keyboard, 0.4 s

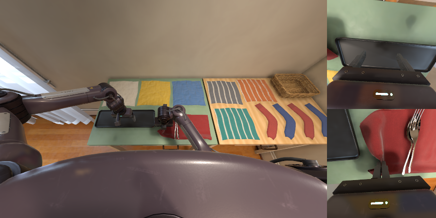R 2 722 263, 0 100 0, 100 0 1, 2. L -246 677 301, 0 100 0, -100 0 0, 91. Base. Head 0 60. Camera 1549, 0 87 49, 100 0 0

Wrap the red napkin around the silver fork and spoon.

R> d4 r6 w1 i1 j1 x1
